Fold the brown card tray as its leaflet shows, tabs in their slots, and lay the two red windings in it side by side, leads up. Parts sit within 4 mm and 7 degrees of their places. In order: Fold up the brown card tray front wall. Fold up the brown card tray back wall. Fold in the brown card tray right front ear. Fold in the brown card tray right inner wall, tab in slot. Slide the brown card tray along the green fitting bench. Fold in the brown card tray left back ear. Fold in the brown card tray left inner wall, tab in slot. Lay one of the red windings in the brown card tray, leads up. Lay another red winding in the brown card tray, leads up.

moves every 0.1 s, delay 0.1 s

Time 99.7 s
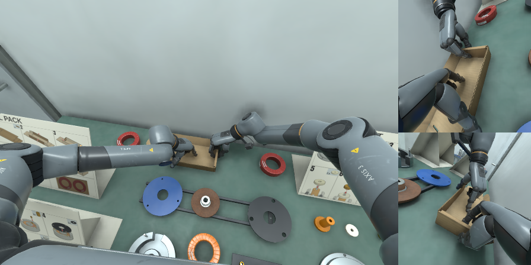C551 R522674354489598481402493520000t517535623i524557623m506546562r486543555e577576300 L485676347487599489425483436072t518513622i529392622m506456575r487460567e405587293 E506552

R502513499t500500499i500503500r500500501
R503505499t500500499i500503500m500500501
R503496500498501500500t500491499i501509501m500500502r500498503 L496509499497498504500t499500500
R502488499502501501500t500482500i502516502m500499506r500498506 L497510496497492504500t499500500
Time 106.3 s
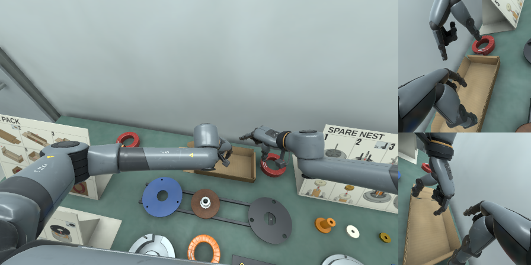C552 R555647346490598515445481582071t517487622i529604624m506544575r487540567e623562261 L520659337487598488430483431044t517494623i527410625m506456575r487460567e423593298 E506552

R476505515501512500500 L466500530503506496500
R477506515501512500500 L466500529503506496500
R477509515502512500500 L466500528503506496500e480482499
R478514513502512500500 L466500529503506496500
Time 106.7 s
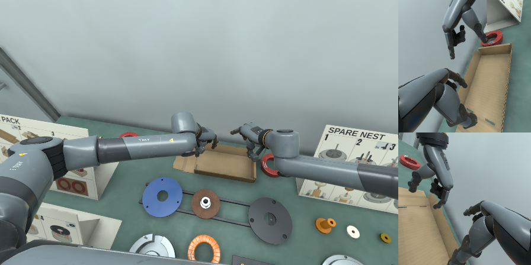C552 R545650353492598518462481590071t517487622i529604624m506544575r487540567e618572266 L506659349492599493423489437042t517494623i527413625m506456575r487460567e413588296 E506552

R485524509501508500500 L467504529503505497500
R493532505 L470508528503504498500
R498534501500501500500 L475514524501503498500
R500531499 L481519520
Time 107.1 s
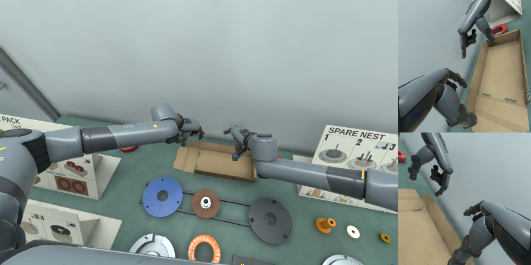C552 R539659357494598520473480594071t517487622i529604624m506544575r487540567e610584270 L492660362496600498418496443042t517494623i527413625m506456575r487460567e408581297 E506552

R500527499 L490513512
R500525499 L496504504
R500520499501500500500e492512497
R500515499
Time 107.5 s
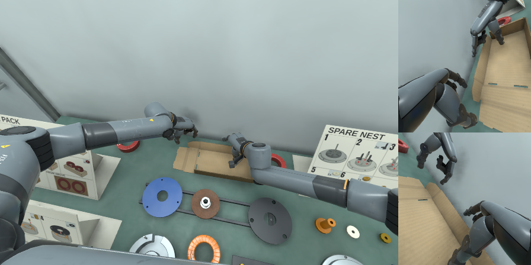C552 R538672357494598519473480594071t517487622i529604624m506544575r487540567e605593268 L487666367498600497417496444042t517494623i527413625m506456575r487460567e409581298 E506552

R500509499
hold
Rt502502501
hold
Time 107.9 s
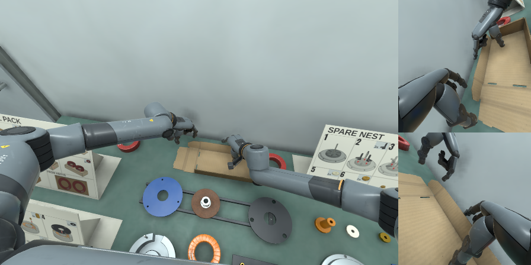C552 R538674358495598519473480594072t515486621i529604624m506544575r487540567e604593270 L487666368497600498417497444042t517494623i527413625m506456575r487460567e410581299 E506552

Rt503503501
hold
Rt503504502 L501500501
L501501502
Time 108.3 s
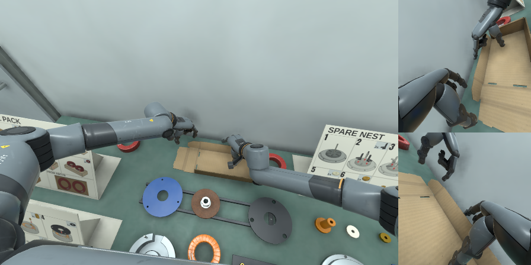C552 R538674358495598518473481595072t516486621i529604624m506544575r487540567e604593270 L487666368497600498417497444042t517494623i527413625m506456575r487460567e410581298 E506552

R501508499
hold
Rt503504502
hold
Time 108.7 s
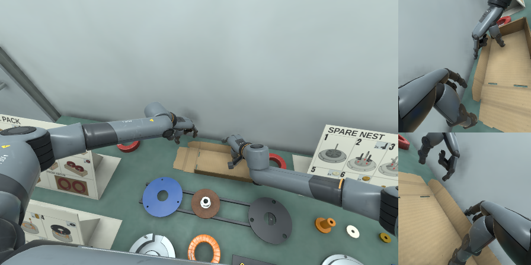C552 R538674358495598518473481594071t516486621i529604624m506544575r487540567e604593270 L487666368497600498417497444042t517494623i527413625m506456575r487460567e410581298 E506552

L501505500
L500514498
Rt504504502 L499521497
L498522496
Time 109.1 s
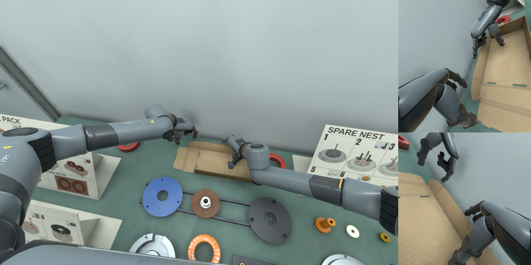C552 R538674358495598518473482595072t516486622i529604624m506544575r487540567e604592270 L487668367497600498417497444042t517494623i527413625m506456575r487460567e410583298 E506552

L497516494
Rt503505502 L495507492
L494499490501502500500
L495497488500504500500i500501500
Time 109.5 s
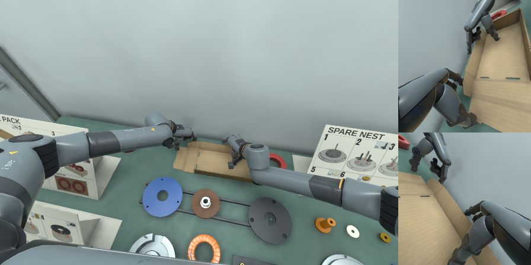C552 R538674358495598518473481594071t517487622i529604624m506544575r487540567e604593270 L485674364497600498417497444042t517494623i527413625m506456575r487460567e410586296 E506552

L498497487500505500500
L501497487500506500500
L504497486500507500500
L507497488499506501500
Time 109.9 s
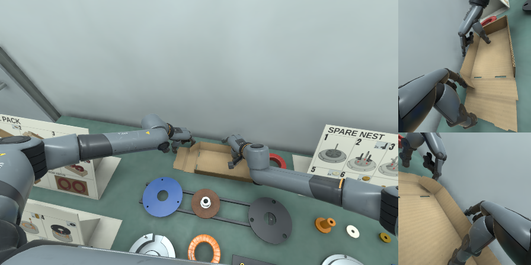C552 R539674358495598518473482594071t517486622i529604624m506544575r487540567e604592270 L484673359497600499413497450042t517494623i527414625m506456575r487460567e406584294 E506552

L510498490499506501500
L513498492500506500500
Rt503506501 L515499494500506500500
L515500497500506500500
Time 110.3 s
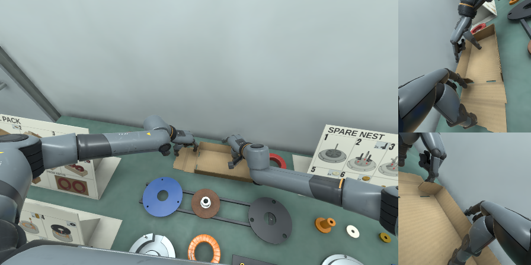C552 R539674358495598518473482594071t517487622i529604624m506544575r487540567e604592270 L488671354497600499409497458042t517494623i527415625m506456575r487460567e406583295 E506552

L514500500500506500500
L514501502499506500500i500500501
Rt503506502 L511501504499506500500
Rt503505502 L507502505500506500500e509496509
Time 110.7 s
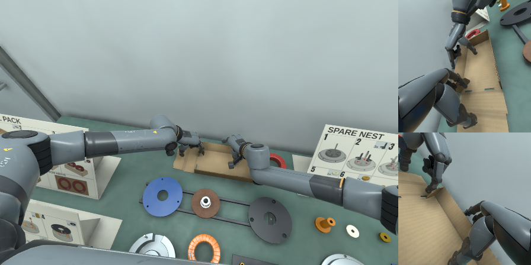C552 R539674358495598517473482595070t517488622i529604624m506544575r487540567e605592271 L494671353497600499406497466042t517494623i527415625m506456575r487460567e410583298 E506552

L504501505500505500500i500499500e506495507
Le503497504
L496494502500502500500i500499499
L487483503500506500500i500499499
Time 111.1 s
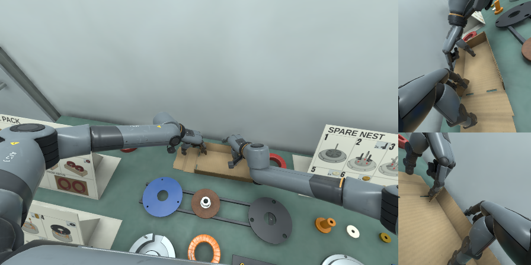C552 R539674358495598517473482595072t517486621i529604624m506544575r487540567e605592270 L496671354497600499404497473041t517493623i527415626m506456575r487460567e412581300 E506552

L481480503500510499500
Rt503507502 L479487499499514498500
L480498494499516496500
L482505492499517495500
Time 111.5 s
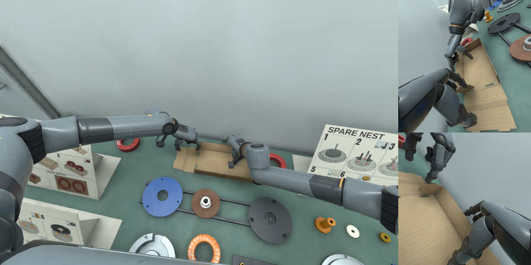C552 R539674358495598518473482595071t517486622i529604624m506544575r487540567e604592270 L489665354498600500401498487042t517493623i527414625m506456575r487460567e407576300 E506552

L483509491499517495500
L483510490499517494500
L487508493499513495500
hold
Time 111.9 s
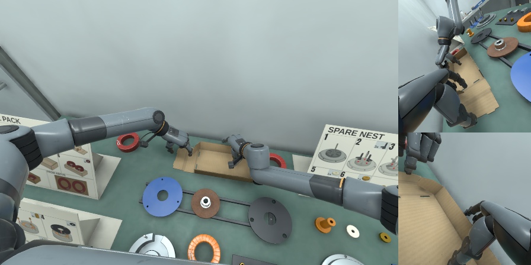C552 R539674358495598517473482595071t517487622i529604624m506544575r487540567e604592270 L481667349507600499401507512042t517493623i527414625m506456575r487460567e405579296 E506552

L499502501500502500500
Rt502508503 L501501501
hold
hold
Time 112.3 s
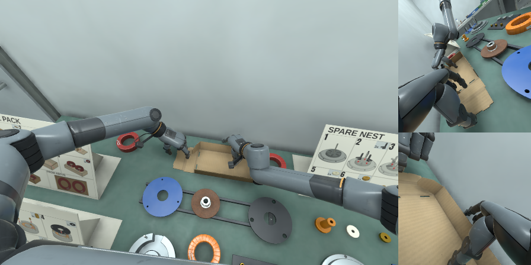C552 R539674358495598517473482595071t517487622i529604624m506544575r487540567e604592270 L480668348509600499402509518042t517493623i527414625m506456575r487460567e405580296 E506552

Lt500501500i500499500
Lt500505501i501494501
Lt499512500i501487501
Lt500516499i501488500
Lt500514498i501489498
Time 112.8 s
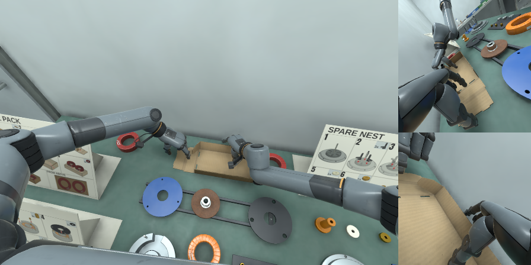C552 R539674358495598518473482595071t517487622i529604624m506544575r487540567e604592270 L480668348509600499402509518051t517499624i528406626m506456575r487460567e405580296 E506552

Li501494498
hold
hold
Rt503507502 Li500500501
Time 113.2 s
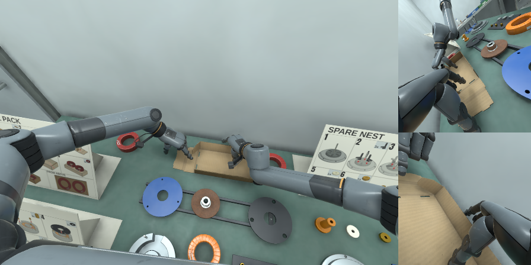C552 R539674358495598518473482595071t517487622i529604624m506544575r487540567e604592270 L480668348509600499402509518069t517512622i529397624m506456575r487460567e405580296 E506552

R500509500 L500503501t500495502i499505501
L499505501t500489502i499511501
R500510500 L499506502499500499500i499513498
L500506502t500489501i499510496
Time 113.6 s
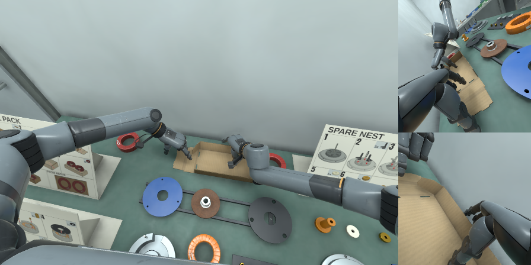C552 R539674358495598517473482595071t517486622i529604624m506544575r487540567e604592271 L480669348509600499402509518063t517509623i528403625m506456575r487460567e405581296 E506552

L500506502i499510489
L500506501t500496499i499512486
Rt503509503 L499506501500500499500t500497496i499511489
Rt503510503 L499506502t500493490i500503494
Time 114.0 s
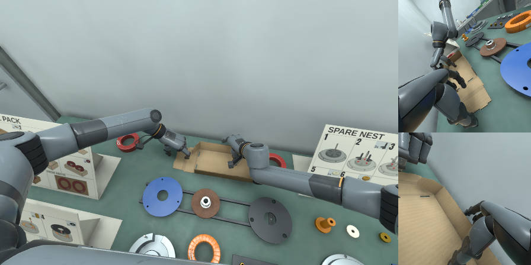C552 R538674358495598517473482595072t517486621i529604624m506544575r487540567e604592271 L480671348510600498402510518043t517497624i527420615m506456575r487460567e406582296 E506552

L499506502t500489485i500502499
L500506501t500490487i500502500
L500506501500500499500t500492494i500501500
L500506502t500499502i499506499m500500499r500500499
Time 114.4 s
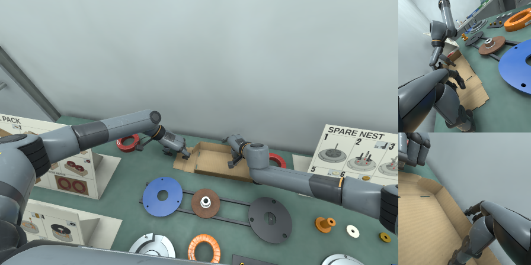C552 R539674358495598517473482595071t517487622i529604624m506544575r487540567e604592271 L479673349511599498402511518028t517486611i527425609m506456575r487460567e407584295 E506552

L499506502t500501499i500501500m500499500r500499500
L499506502499500499500t500500498
L499506502t500499497i500498500m500500501
L500506502t500498499
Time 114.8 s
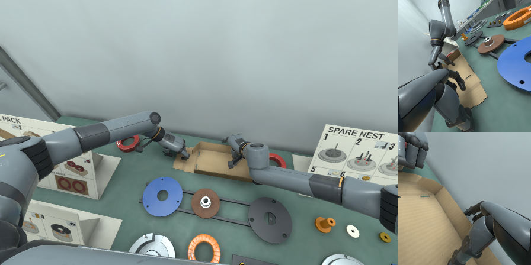C552 R539674358495598517473482595071t517487622i529604624m506544575r487540567e604592271 L479675349512599498402512518026t517484609i526428609m506456575r487459567e408586295 E506552

L500506501t500497499r500501500
L500506501e502500501
Rm500499500 L500506502500500499500e502500501
L500506502
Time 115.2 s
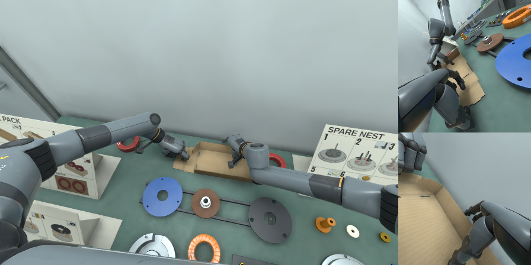C552 R539674358495598517473482595071t517487622i529604624m506544575r487540567e604592271 L479678348513599498402513518023t517481608i526427609m506456575r487460567e409587295 E506552

Rt504509503 L500508502499500499500
L501508502
L502507501
Rm500501500 L503505501
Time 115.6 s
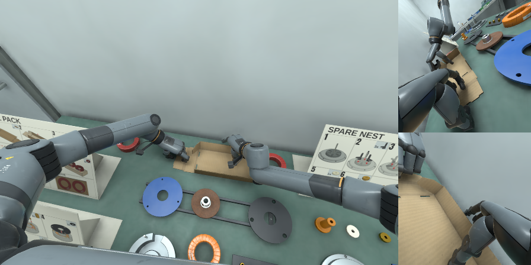C552 R539674358495598517473482595071t517487622i529604624m506543575r487540567e604592271 L479680349514599497403515518022t517480607i526427609m506456575r487460567e411588295 E506552

L506505500
L509504499t500500501
L510504499
L510504499t500500502
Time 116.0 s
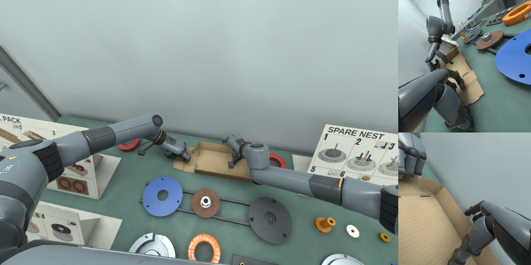C552 R539674358495598517473482595071t517487622i529604624m506544575r487540567e604592271 L481681349514599498403514518023t517481607i526427609m506456575r487460567e412589296 E506552

hold
Lt499498501
R501509500 L507506499
L507506499t499497500
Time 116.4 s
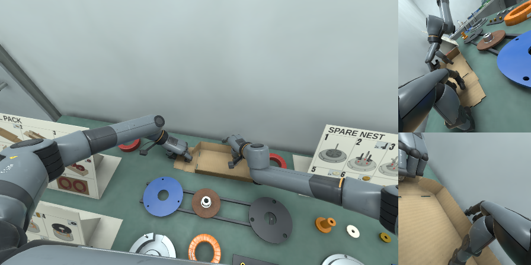C552 R539674358496598517473482594071t516487622i529604624m506544575r487540567e605592271 L482680349513599498402513517025t518483608i526427609m506456575r487460567e412588296 E506552

L507505499t499496500
L507503499t499495500
R499509501t505508503 L508500499
L508498499500500499500t500494499
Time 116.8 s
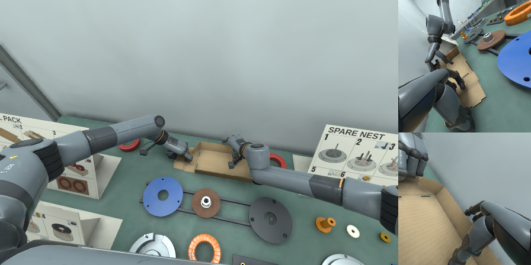C552 R539674358496598518473482594070t516487622i529604624m506544575r487540567e605592271 L482680349513599498402513517026t517484608i526427609m506456575r487460567e412588296 E506552

L508495500t500493499
R499509500t506509503m500500501 L508493500t500491498
L507492500t500491497
L507493500499501498500t500490497
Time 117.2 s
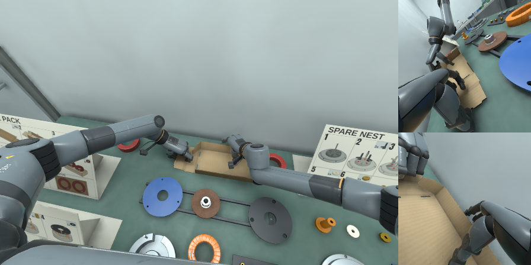C552 R539674358496598518473482594071t516486621i529604624m506544574r487540567e604592270 L483678348513599498402513517027t517485609i526427609m506456575r487460567e410587295 E506552

L508493500t500489496
L510494500499500497500
R499508499t507508503m500500502 L511494500t501489497
L512495499500501500500
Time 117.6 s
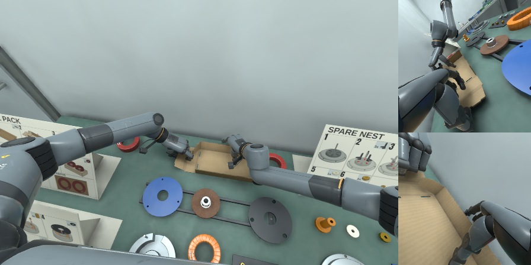C552 R539674358496598518472481594071t516487621i529604624m506544574r487540567e605593270 L483675348515599498403515517025t517483607i526427609m506456575r487460567e410586295 E506552

Rt507507503 L513497499500501503500t501490498
R500509499t507506503 L514498499500500506500e504490509
Rt508506502 L515500498501500509500
R500509500t508505502 L515502498502501512500
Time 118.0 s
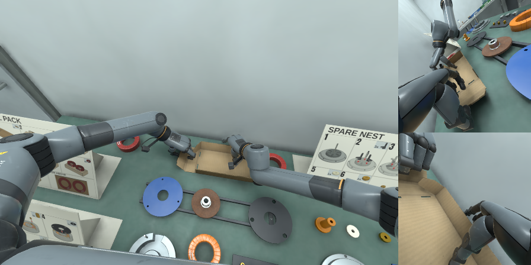C552 R539674358496598519472481594071t516487621i529604624m506544575r487540567e605593270 L486672348510599499402510517022t517480606i526427609m506456575r487460567e409583297 E506552

Rm500500499 L514504498502501514500t500493500
L512505498502500514500t500495502
L510505499502500512500t500497503
Rt507507502 L505505500501500507500t499500504
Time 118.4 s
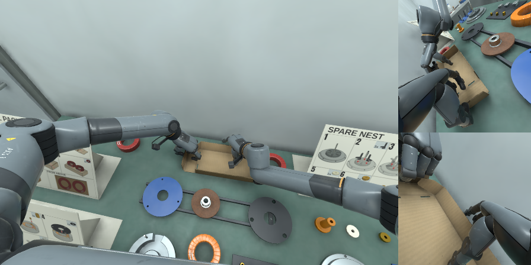C552 R539674359496598518472482594072t517486621i529604624m506544575r487540567e604592271 L489672347491600502402491517017t518475604i526427609m506456575r487460567e413578303 E506552

Lt499502504
Lt499504504
Rt505507503 L499506501t499505503
Lt499505503
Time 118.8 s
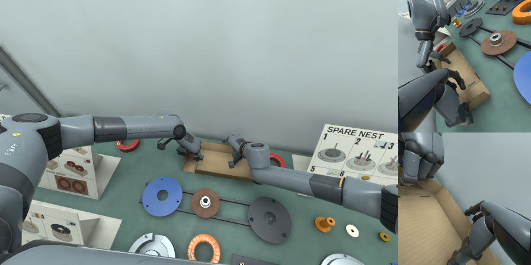C552 R539674359496598517472482594071t518487621i529604624m506544575r487540567e604592271 L490671347484599503403484517017t518475606i526427609m506456575r487460567e415577305 E506552

Lt499505503
Lt498504503
Lt498504503
hold
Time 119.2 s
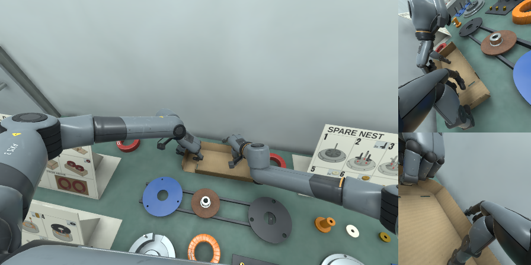C552 R539674359496598518472482594071t518487622i529604624m506544575r487540567e604592271 L490671347484599503403484517022t518480608i526427609m506456575r487460567e415577305 E506552

Rt505507502
Lt498500501
hold
Lt498497500
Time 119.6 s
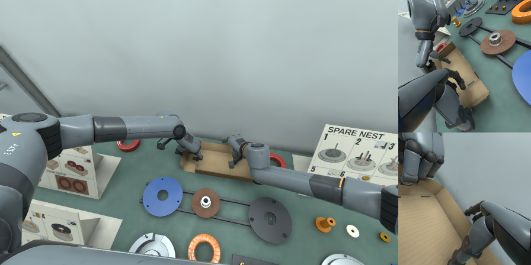C552 R539674359496598518472482594071t517486622i529604624m506544575r487540567e604592271 L490671347484599504403484517026t518484609i526427609m506456575r487460567e415577305 E506552

Rt505508503 Lt498496499
Lt498495499
L501504501t498505505i501491505
L499501502499500498500t498513513i501486513
